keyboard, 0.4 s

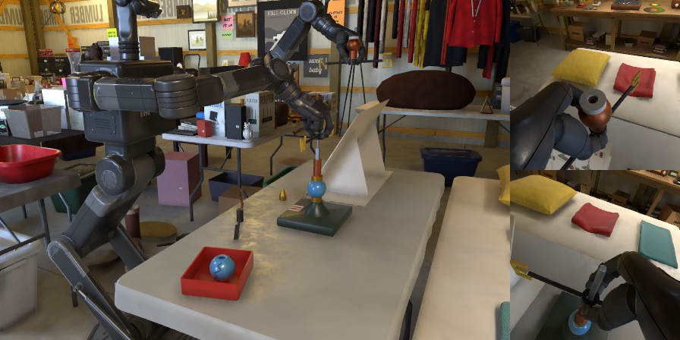R 186 229 1196, 19 91 36, 88 0 -47, 20, tips 15 27 124, 24 62 126, 6 62 125, -10 43 56, -22 42 51. L 314 23 1360, 9 85 -52, -99 0 -17, 21, tips 15 -28 124, 23 -63 125, 7 -65 126, -10 -43 56, -22 -42 51. Base. Camera 510, 0 27 96, 100 1 0

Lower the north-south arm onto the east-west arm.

R> f49 x15 L> x15
